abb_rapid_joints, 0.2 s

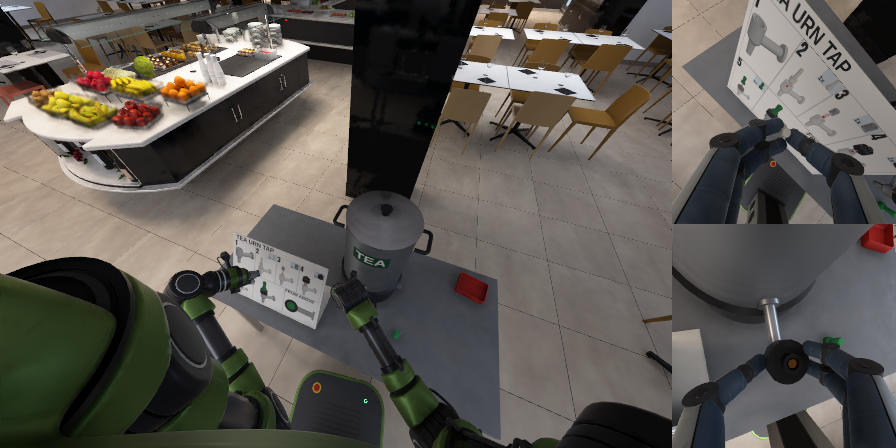R joints -44 -3 105 -2 -75 140, 414 7 168, 24 -38 -89, -26 -91 32, 37, tips 0 -27 144, 12 28 146, -12 26 146. L joints 52 -17 131 57 -104 80, 369 381 278, 43 7 -90, 49 -85 16, 0, tips 0 10 145, 12 -9 147, -12 -4 145. Torso joints 771. Base. Camera 107 19 991, 61 13 -78, 22 -98 0
T_ROB_R: MoveAbsJ [-43.6,-3.3,105.2,-1.9,-74.6,140.0], vmax, fine, tool0;
T_ROB_R: g_MoveTo 36.7;
T_ROB_R: Set_thumb [0.0,-26.8,144.3];
T_ROB_R: Set_index [11.5,27.7,146.2];
T_ROB_R: Set_middle [-11.5,26.4,146.4];
T_ROB_L: MoveAbsJ [52.4,-16.8,131.0,56.6,-103.5,80.4], vmax, fine, tool0;
T_ROB_L: g_MoveTo 0.0;
T_ROB_L: Set_thumb [0.0,10.2,144.8];
T_ROB_L: Set_index [11.5,-9.0,146.7];
T_ROB_L: Set_middle [-11.5,-3.5,144.8];
Set_torso [771.0];
Set_base [0.0,0.0,0.0];

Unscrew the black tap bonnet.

T_ROB_R: MoveAbsJ [-37.5,-8.1,110.0,16.8,-80.4,97.6], vmax, fine, tool0;
T_ROB_R: g_MoveTo 21.9;
T_ROB_R: Set_thumb [0.0,2.8,131.6];
T_ROB_R: Set_index [11.5,3.1,137.9];
T_ROB_R: Set_middle [-11.5,1.8,138.0];
T_ROB_L: Set_thumb [0.0,6.4,143.4];
T_ROB_L: Set_index [11.5,-1.2,143.5];
T_ROB_L: Set_middle [-11.5,-3.4,144.8];
